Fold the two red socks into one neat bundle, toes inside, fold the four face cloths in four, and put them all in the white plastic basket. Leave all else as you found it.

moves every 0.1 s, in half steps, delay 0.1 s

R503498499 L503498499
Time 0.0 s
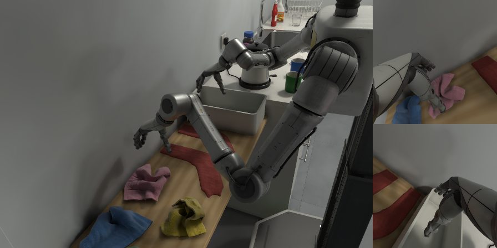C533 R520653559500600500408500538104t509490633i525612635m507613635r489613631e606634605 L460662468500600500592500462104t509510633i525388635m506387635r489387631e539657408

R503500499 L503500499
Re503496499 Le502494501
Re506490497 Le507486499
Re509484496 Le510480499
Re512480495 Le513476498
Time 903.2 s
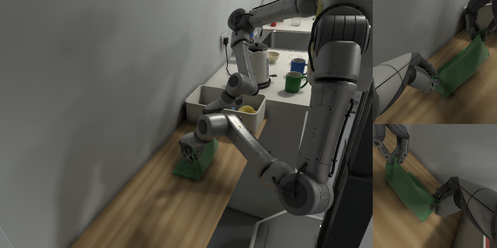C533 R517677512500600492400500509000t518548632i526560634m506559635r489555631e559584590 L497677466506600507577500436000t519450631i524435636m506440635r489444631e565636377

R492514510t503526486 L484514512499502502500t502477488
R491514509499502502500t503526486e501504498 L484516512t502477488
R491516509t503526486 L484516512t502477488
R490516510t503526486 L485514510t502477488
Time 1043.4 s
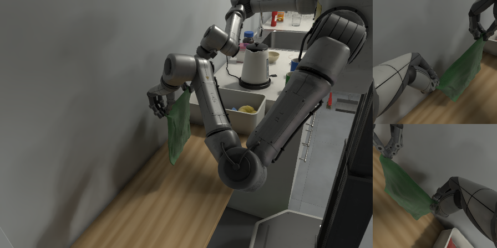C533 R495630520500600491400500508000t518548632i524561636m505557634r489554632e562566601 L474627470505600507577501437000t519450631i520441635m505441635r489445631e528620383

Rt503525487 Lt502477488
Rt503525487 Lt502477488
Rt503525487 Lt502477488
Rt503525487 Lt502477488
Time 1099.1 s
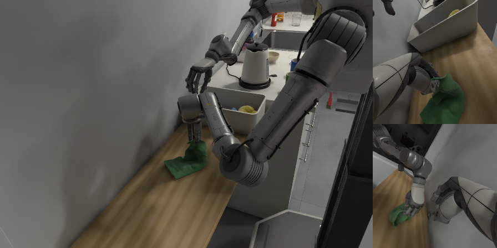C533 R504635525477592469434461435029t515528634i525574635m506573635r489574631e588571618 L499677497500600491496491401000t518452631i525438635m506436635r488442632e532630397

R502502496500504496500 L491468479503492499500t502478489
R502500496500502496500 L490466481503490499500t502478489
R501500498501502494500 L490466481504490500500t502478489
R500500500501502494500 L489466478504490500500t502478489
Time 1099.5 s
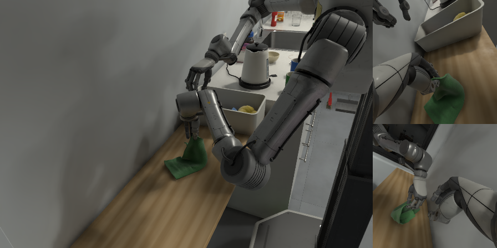C533 R504636525480593469431464437029t515528634i525574635m506573635r489574631e586569618 L497671493500600494502494400000t518452631i525438635m506436635r488442632e532629393

R501502498498504492500 L490466476504488500500t502478489
R501502498494506490500 L490464476504486502500t502478489
R499502497491508488500 L488464475502484501500t502478489
R498502495489508487500 L488464475502482501500t502478489
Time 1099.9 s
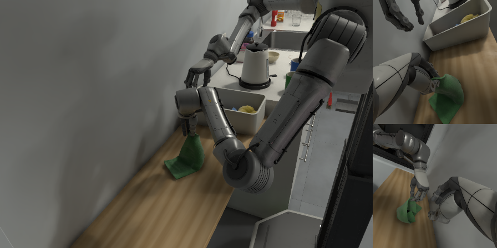C533 R504637525485593466426467441029t515528634i525574635m506573635r489574631e585568617 L494663488500600496512496401000t518452631i525438635m506436635r488442632e533627388

R498506492489508487500 L488464475504480502500t502478489
R497506489490508485500 L487462474504480502500t502478489m500510496
R495506488488508484500 L485460473504480502500t502478489e507500488
R493506487487508486500 L485460473504482502500t502478489i497517493e508500490
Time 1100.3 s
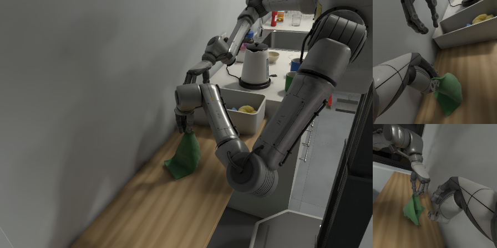C533 R503638523493591459420470448029t515528634i525574635m506573635r489574631e583569616 L491656483500600499526499404000t518452631i525438635m507436635r488442632e535627384

R494510485487510486500 L488462473502480501500t502478489m499511496
R495508484488510484500 L487460474502480501500t502478489
R494510483490508485500 L488462473504480502500t502478489i497518493
R492510482490508485500 L486462472504480502500t502477489r500501500
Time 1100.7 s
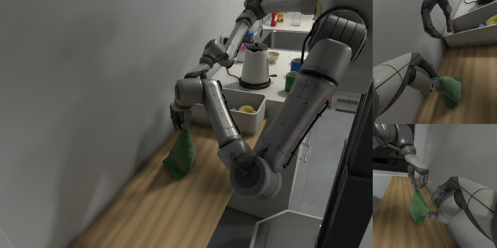C533 R502640519500587451414475456029t515528634i525574635m506573635r489574631e580571614 L487648478499600501540501408000t519451631i525438635m506440634r488442632e536626381

R494510481489510487500 L488462473504480502500t502477489i497518492m500508496
R494508481487510486500 L489462474504480502500t502477489i498519492r500502500
R494510483487508486500 L491462475504480502500t502477488m500509496
R494510483487508486500 L491464475502482501500t502477488
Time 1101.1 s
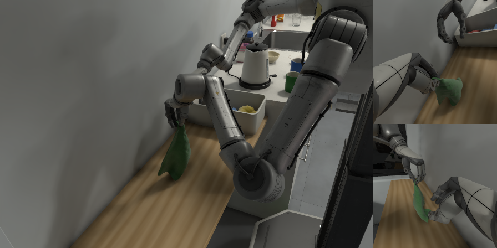C533 R500642515505582443409481464029t515528634i525574635m506573635r489574631e577574611 L484640472497600504553505415000t519451631i526439635m506439635r488444632e538625378

R494510483487510486500 L492464473502482501500t502477488
R494510483485512490500 L491464475504480502500t502477488
R495510484484512491500 L493466476504480502500t502477488
R496510482483512493500 L495466477501480503500t502477488
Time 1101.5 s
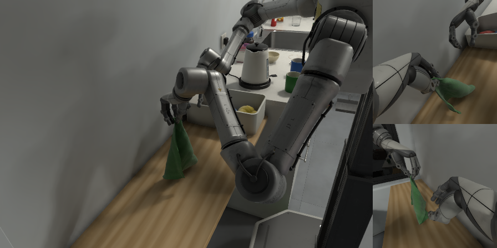C533 R498644511508575434405486472029t515528634i525574635m506573635r489574631e577581609 L482633467496600506564507424000t519451631i527440635m506439635r488444632e538624376

R495510484483512493500 L495468477501480503500t502477488
R494512483483512493500 L494468478501480503500t502477488
R494510481483512493500 L494470478501482503500t502477488
R494510481483512493500 L494468481501482503500t502477488
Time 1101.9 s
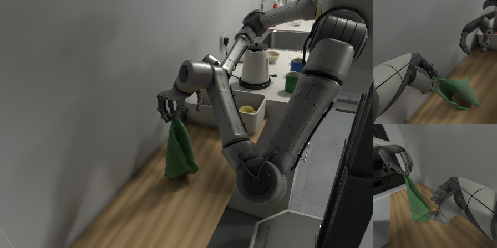C533 R496647507506566425402488482029t515528634i525574635m506573635r489574631e580592606 L480627462493600506574509434000t519451631i527440635m506439635r488444632e538624375

R494510481483512493500 L494470481501482503500t502477488
R494510481485510494500 L496472482501482503500t502477488
R495510479485510494500 L496474482501484503500t502477488
R494510481485510494500 L496474482501486503500t502477488
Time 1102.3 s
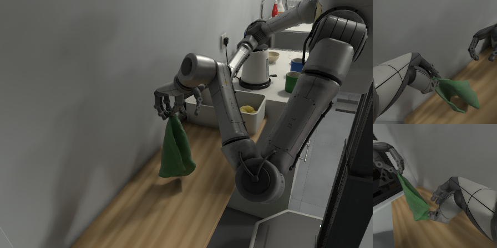C533 R494649502503557418401492491029t515528634i525574635m506573635r489574631e583602602 L479621458491599506582511444000t519450631i527440635m506439635r488444632e537623375

R494508481487510495500 L496474482502486501500t502477488
R494508481488510493500 L497476485502486501500t502477488
R496508482489508494500 L498478487501486503500t502477488
R497508485489508496500 L498478487501486503500t502477488
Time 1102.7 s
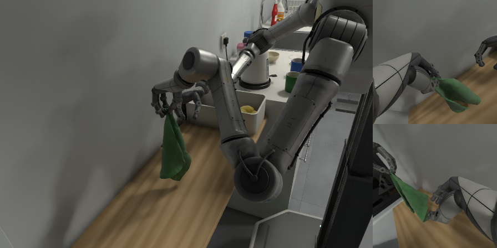C533 R493650499500550413400496497029t515528634i525574635m506573635r489574631e584608598 L477617455489599506586512451000t519450631i527440635m506439635r488444632e536622375

R497506485489508496500 L498480487499488502500t502477488
R496506486491508495500 L500482488499490502500t502477488
R496506486491506495500 L499484490499490502500t502477488
R497504489492506498500 L499484490502490501500t502477488
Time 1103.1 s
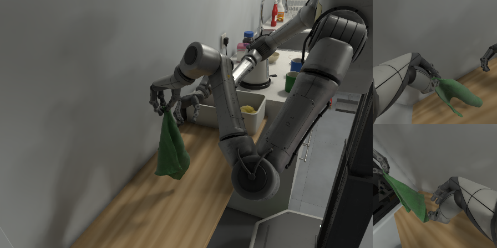C533 R491652495497543410400499503029t515528634i525574635m506573635r489574631e587616593 L476613452487599505590514460000t519450631i527440635m506439635r488444632e534621376

R500504491494504499500 Lt502477488
Lt502477488
Lt502477488
Lt502477488
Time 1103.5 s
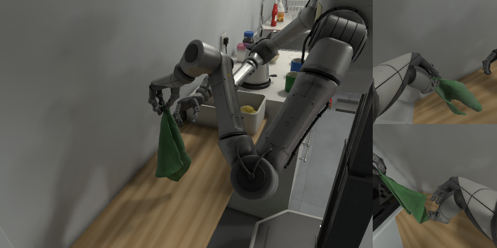C533 R490652494496540409400500505029t515528634i525574635m506573635r489574631e588619591 L476612451487599506592514462000t519450631i527440635m506439635r488444632e534621376

R504498502 Lt502477488
Lt502477488
R504498502 Lt502477488
R505498503 L504496502t502477488
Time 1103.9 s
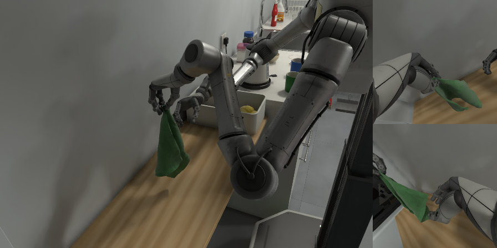C533 R491652494496540409400500505029t515528634i525574635m506573635r489574631e588619591 L476612451487599506591514462000t519450631i527440635m506439635r488444632e534621376

Lt502477488
R504498502 Lt502477488
L504498502t502477488
Lt502477488
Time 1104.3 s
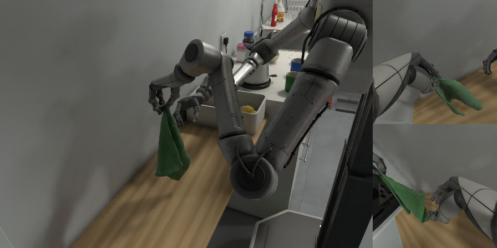C533 R491652494496540409400500505029t515528634i525574635m506573635r489574631e588619591 L476612451487599506591514462000t519450631i527440635m506439635r488444632e534621376

R502498501 Lt502477488
Lt502477488
Lt502477488
Lt502477488
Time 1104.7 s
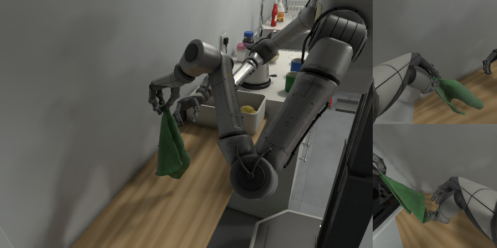C533 R491652494496540409400500505029t515528634i525574635m506573635r489574631e588619591 L476612451487599506591514462000t519450631i527440635m506439635r488444632e534621376

Lt502477488
Lt502477488
Lt502477488
Lt502477488
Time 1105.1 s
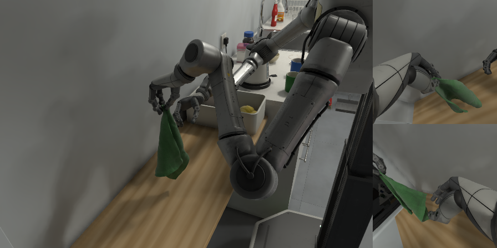C533 R491652494496540409400500505029t515528634i525574635m506573635r489574631e588619591 L476612451487599506591514462000t519450631i527440635m506439635r488444632e534621376

Lt502477488
Lt502477488
Lt502477488
Lt502477488
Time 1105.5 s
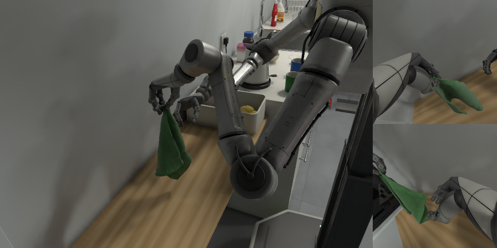C533 R491652494496540409400500505029t515528634i525574635m506573635r489574631e588619591 L476612451487599506591514462000t519450631i527440635m506439635r488444632e534621376

Lt502477488
Lt502477488
Lt502477488
Lt502477488
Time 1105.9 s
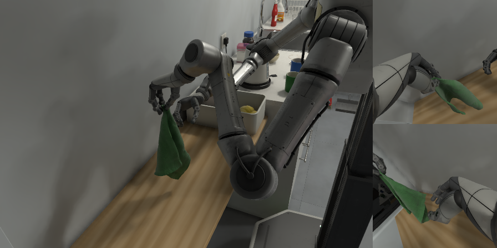C533 R491652494496540409400500505029t515528634i525574635m506573635r489574631e588619591 L476612451487599506591514462000t519450631i527440635m506439635r488444632e534621376

Lt502477488
Lt502477488
Lt502477488
Lt502477488
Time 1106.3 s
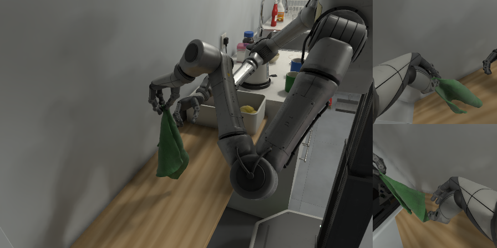C533 R491652494496540409400500505029t515528634i525574635m506573635r489574631e588619591 L476612451487599506591514462000t519450631i527440635m506439635r488444632e534621376

Lt502477488
Lt502477488
Lt502477488
Lt502477488
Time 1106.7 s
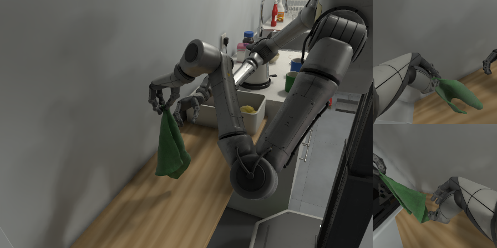C533 R491652494496540409400500505029t515528634i525574635m506573635r489574631e588619591 L476612451487599506591514462000t519450631i527440635m506439635r488444632e534621376

Lt502477488
Lt502477488
Lt502477488
Lt502477488
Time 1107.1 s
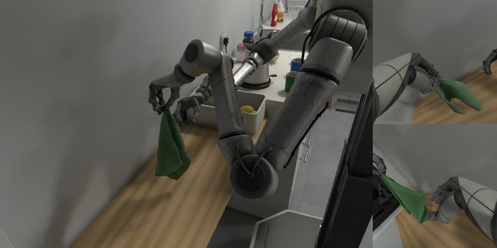C533 R491652494496540409400500505029t515528634i525574635m506573635r489574631e588619591 L476612451487599506591514462000t519450631i527440635m506439635r488444632e534621376

Lt502477488
Lt502477488
Lt502477488
Lt502477488
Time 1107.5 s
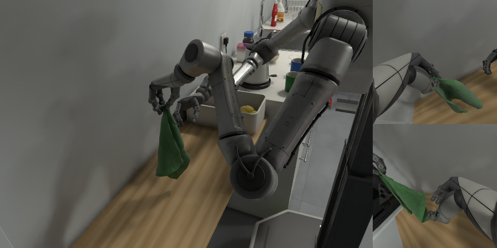C533 R491652494496540409400500505029t515528634i525574635m506573635r489574631e588619591 L476612451487599506591514462000t519450631i527440635m506439635r488444632e534621376

Lt502477488
Lt502477488
Lt502477488
Lt502477488
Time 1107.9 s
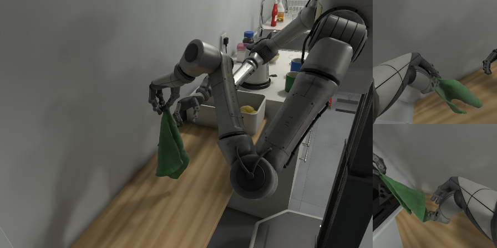C533 R491652494496540409400500505029t515528634i525574635m506573635r489574631e588619591 L476612451487599506591514462000t519450631i527440635m506439635r488444632e534621376

Lt502477488
Lt502477488
Lt502477488
Lt502477488
